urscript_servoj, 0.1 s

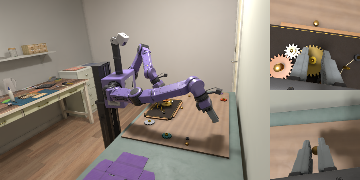R joints 92 34 116 34 -84 -93 -152, 747 -434 894, 48 -2 -88, -5 -100 0, 16. L joints 150 -7 59 101 -51 -56 -82, 453 -119 894, 55 -11 -83, -20 -98 0, 27. Torso joints 557. Base. Camera 650 -1317 1356, -32 89 -31, 95 31 -11
servoj([1.6094, 0.5938, 2.0190, 0.5923, -1.4686, -1.6154, -2.6590]) # right
rq_move(212) # right
servoj([2.6265, -0.1253, 1.0309, 1.7609, -0.8826, -0.9743, -1.4323]) # left
rq_move(182) # left
set_torso([0.557])
set_base([0.000, 0.000, 0.0000])

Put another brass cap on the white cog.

servoj([1.6084, 0.5954, 2.0198, 0.5930, -1.4682, -1.6145, -2.6602]) # right
rq_move(255) # right
servoj([2.6265, -0.1281, 1.0313, 1.7590, -0.8817, -0.9752, -1.4317]) # left
set_base([0.000, 0.000, -0.0078])
